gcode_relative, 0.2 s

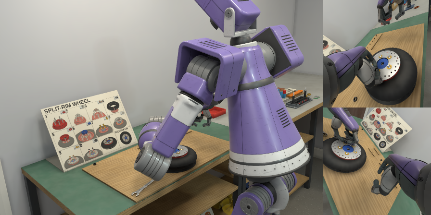R 356 -176 122, 0 0 -100, 87 50 0, 12, tips 18 27 106, 17 66 108, 6 43 74, -10 40 66. L 357 36 67, 0 -15 -99, -70 70 -10, 6, tips 18 -32 106, 18 -62 108, 7 -44 73, -10 -40 65. Base. Camera -591 967 709, 69 -65 -31, -70 -71 -5

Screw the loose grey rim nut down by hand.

T2 G91 G1 X0.3 Y0.9 Z0.7 A0.7 B3.1 C23.1 S6.4
